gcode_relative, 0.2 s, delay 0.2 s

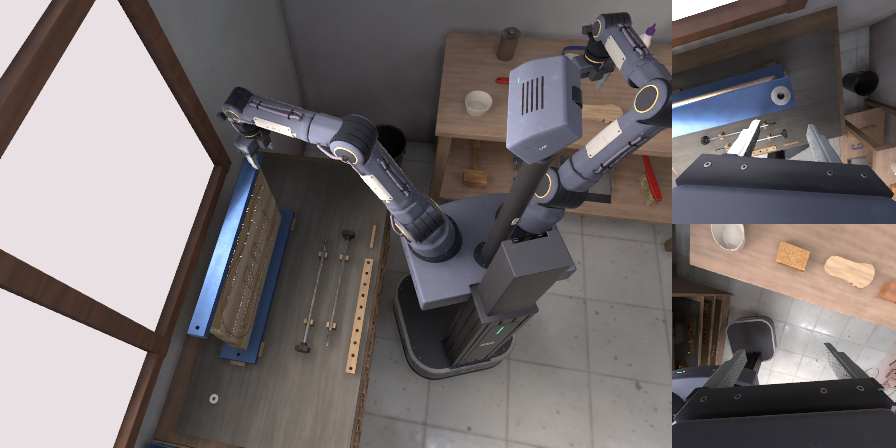R 355 -371 400, 0 0 -100, 0 -100 0, 110. L 342 597 427, 2 -3 -100, 75 -66 3, 66. Base. Camera -492 437 1517, 46 0 -89, -19 -98 -9

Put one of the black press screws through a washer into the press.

T2 G91 G1 X-14.6 Y-24.2 Z-33.0 A-1.3 B-0.6 C-8.1 S67.0
